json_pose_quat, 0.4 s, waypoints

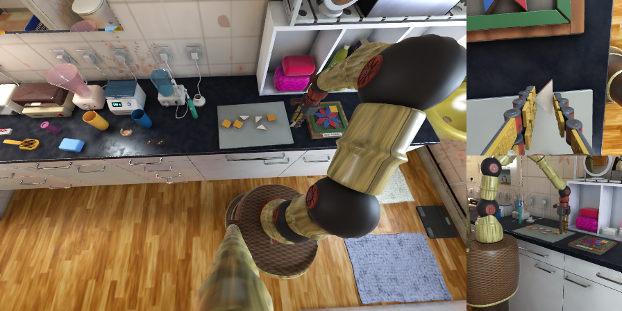R 545 -109 72, 0 2 -100, -99 -13 0, 26. Camera 33 195 812, 36 3 -93, 9 -100 0
{"arm": {"position": [0.545, -0.109, 0.072], "rotation": [0.005, -0.751, 0.660, 0.007], "gripper": 0.026}}

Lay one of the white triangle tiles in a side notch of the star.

{"arm": {"position": [0.558, -0.268, 0.065], "rotation": [0.000, -0.757, 0.654, 0.002], "gripper": 0.023}}
